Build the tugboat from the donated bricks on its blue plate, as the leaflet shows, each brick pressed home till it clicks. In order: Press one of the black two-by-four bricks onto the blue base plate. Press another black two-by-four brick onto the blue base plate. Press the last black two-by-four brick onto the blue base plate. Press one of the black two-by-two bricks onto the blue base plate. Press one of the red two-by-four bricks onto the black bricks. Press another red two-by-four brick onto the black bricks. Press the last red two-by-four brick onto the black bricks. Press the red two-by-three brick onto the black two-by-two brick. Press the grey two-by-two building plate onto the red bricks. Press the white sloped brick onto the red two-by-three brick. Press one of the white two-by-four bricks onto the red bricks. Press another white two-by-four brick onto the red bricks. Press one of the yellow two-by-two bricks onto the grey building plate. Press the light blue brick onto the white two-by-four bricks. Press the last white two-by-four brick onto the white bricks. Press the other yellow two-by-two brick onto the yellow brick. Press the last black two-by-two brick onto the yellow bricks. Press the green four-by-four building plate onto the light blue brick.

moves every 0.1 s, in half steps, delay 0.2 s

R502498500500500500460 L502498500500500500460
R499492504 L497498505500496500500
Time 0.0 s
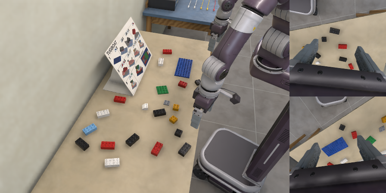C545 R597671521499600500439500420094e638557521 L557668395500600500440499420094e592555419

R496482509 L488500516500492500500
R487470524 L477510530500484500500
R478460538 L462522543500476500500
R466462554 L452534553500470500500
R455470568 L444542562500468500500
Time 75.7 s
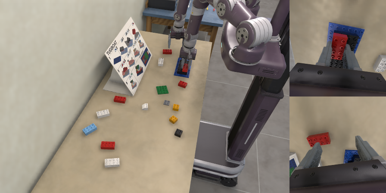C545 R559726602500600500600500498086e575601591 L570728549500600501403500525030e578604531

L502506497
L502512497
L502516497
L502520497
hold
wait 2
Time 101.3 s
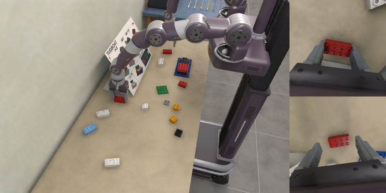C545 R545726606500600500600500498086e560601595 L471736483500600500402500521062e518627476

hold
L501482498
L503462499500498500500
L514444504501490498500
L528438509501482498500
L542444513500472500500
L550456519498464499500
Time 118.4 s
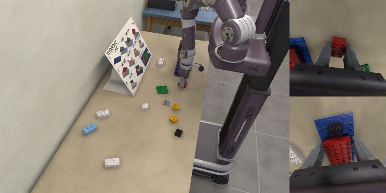C545 R571730570499600500597501475072e554605574 L563736517500600500453500412031e560609522

hold
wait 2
R501482498 L501484498
R502466501501502498500 L502466501502502501500
R496454514501508498500 L504448512500508500500
R490452527500516500500 L506442523500516500500
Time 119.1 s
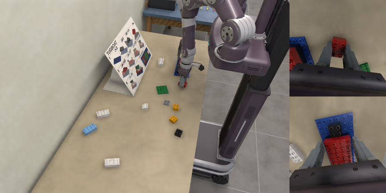C545 R571727570499600500597501475072e555604574 L563733518500600500452500412030e560608522

R483462547500524500500 L508450542500526500500
R478478558500530500500 L510466550500532500500
R483490539500522500500 L507482536498522499500
R494496513
hold
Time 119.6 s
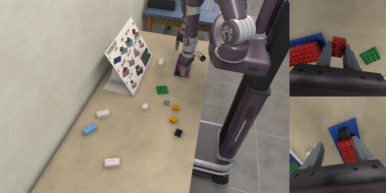C545 R567718581499600500590500457072e560592583 L565721527500600500436500423030e566595523

hold
hold
hold
hold
L501498498
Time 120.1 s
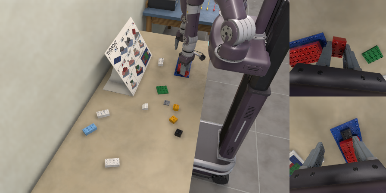C545 R567718581500600500590500456072e560591584 L565721527500600500435500424030e566594524

R499498502500502500513 L502498501502502501500
R491496525500514500500 L506492521502514501500
R480494552500528500500 L511486545500530500500
R475496567500534500500 L511484560500536500500
R472498571501536498500 L512488561500538500500
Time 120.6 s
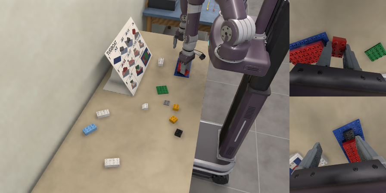C545 R565718585500600500586500449085e561591586 L565720531500600501429500429030e568594524

R474498569501538498500 L511492560500538500500
R472496568502538501500 L512494558501538498500
R472498563502536501500 L513494559501538498500
R475500560502534501500 L515496560501538498500
R481506554502528501500 L512498561501538498500
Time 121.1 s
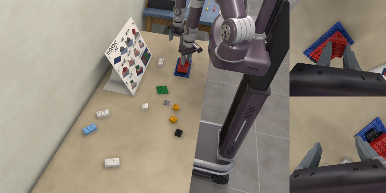C545 R558717604500600500564500423085e565591597 L568718548500600500409500459030e574593530

R484510542500522500500 L511498560503536499500
R490514527500514500500 L513498559502536501500
R495514511503508499500 L513498559502538501500
R499508502 L512500558500538500500
L511502555501534498500
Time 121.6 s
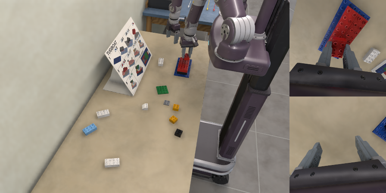C545 R553720616500600499546499411085e567595603 L572718565500600500400500493030e578597534

L511506548503530499500
L508510539503524499500
L505514525502516501500
L504514512502510501500
L502508504
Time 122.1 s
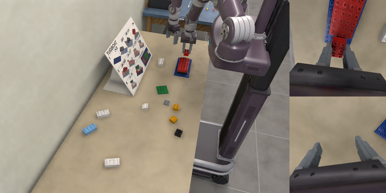C545 R553721616500600500545500411085e566597603 L574720578501600500402501522030e581605538

R502498497 L501502498
hold
hold
hold
L500502500
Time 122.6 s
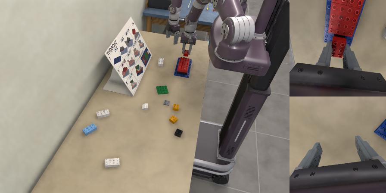C545 R553721616500600500545500411085e566597603 L574722579500600500403500524030e582608539

R501498498 L497506501500498500500
L497508501
L499512497
L501514496
L501516496
L501516496
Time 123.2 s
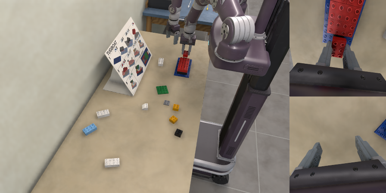C545 R553721616500600500545500411085e566597603 L574724580501600500403501524030e581610539

L501514496
L501510496
L501506496
hold
L501504498
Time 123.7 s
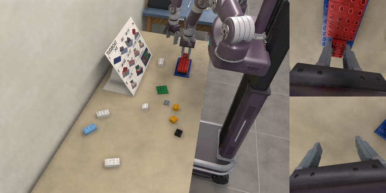C545 R553721616500600500545500411085e566597603 L573728579500600500403500523030e581614539

hold
hold
L502500497
L501496496
L501494496
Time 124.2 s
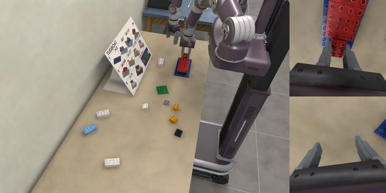C545 R553721616500600500545500411085e566597603 L573728579500600499403500523030e581614539

hold
L502500497
L502504497
L502504497
hold
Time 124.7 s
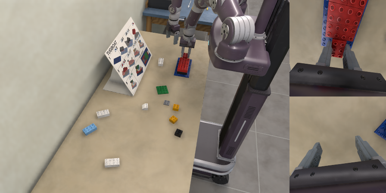C545 R553721616500600500545500411085e566597603 L573728579500600500403500524030e581614539

L501500498
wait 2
L501504498
L501510498
L501512498
L501514498
hold
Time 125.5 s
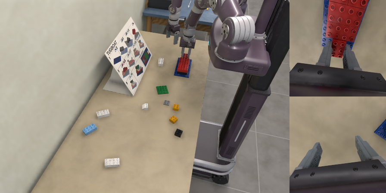C545 R553721616500600500545500411085e566597603 L573729579500600499403500523030e581615539

hold
L501506498
L501504498
L501502498
L501500498503500499510
hold
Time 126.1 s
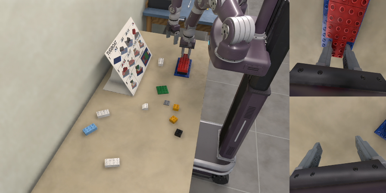C545 R553721616500600500545500411085e566597603 L573729579500600499403500523030e581615539

L502498497
L502496497500500500500
hold
hold
hold
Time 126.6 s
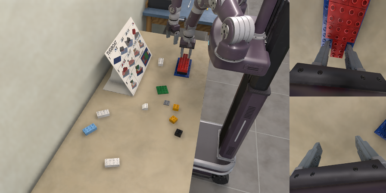C545 R553721616500600500545500411085e566597603 L574729579500600500403500523040e581615539

L501482498
L499468494500498500500
L493460481500492500500
L488464461500484500507
L480474439500474500500
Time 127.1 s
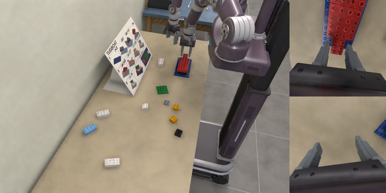C545 R553721616500600500545500411085e566597603 L573725578500600500402500522040e581611539

L473486425500468500500
L470494418499464502500
L472498416497464501500
L472500416498464499500
L472502416500464500500
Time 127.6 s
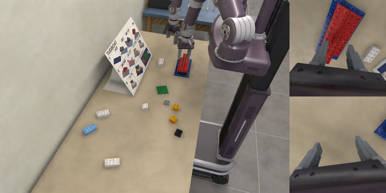C545 R553721616500600500545500411085e566597603 L567720560500600501400500495047e575600534

L472502416499464502500
L470502415497464501500
L470502415497464501500
L470502415499464502500
L472502416500464500500
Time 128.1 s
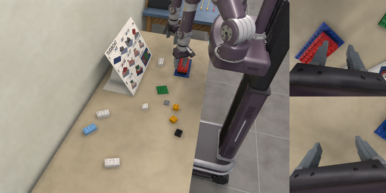C545 R553721616500600500545500411085e566597603 L558721538500600500408500462047e566595527

L473502417500464500500
L472502419500464500500
L470502418500464500500
L470502418500464500500
L470502418499464502500
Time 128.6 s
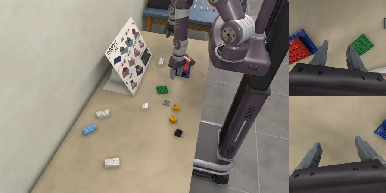C545 R553721616500600500545500411085e566597603 L550722516500600501426501433047e553595515

L470502418499462502500
L472502419497464501500
L471504421497466501500
L473508425499466502500
L477512437499472502500
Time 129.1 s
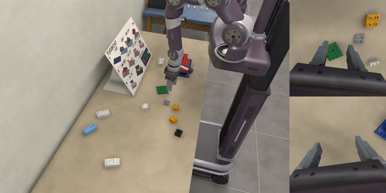C545 R553721616500600500545500411085e566597603 L541723492501600501455501411047e537596493

L483514450499478502500
L489514469499486502500
L494514484
L497508493498498499500
L499502497
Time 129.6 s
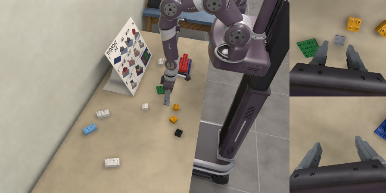C545 R553721616500600500545500411085e566597603 L537726481500600501472501404047e531600482

hold
hold
Le473506511
Le473504511
hold
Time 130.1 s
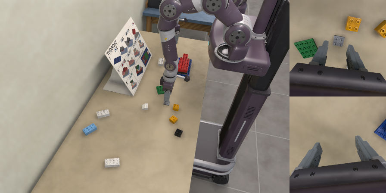C545 R553721616500600500545500411085e566597603 L536727480501600500472500404047e531600481

hold
L499516497
L499532494501500503500
L501536496
L501532498
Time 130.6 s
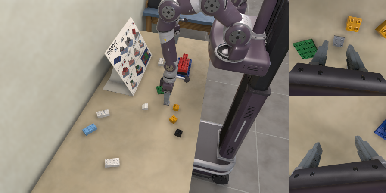C545 R553721616500600500545500411085e566597603 L536729480500600500472500404047e530602482

L501522498500500500500
L501512498
hold
hold
L503498499500500500466
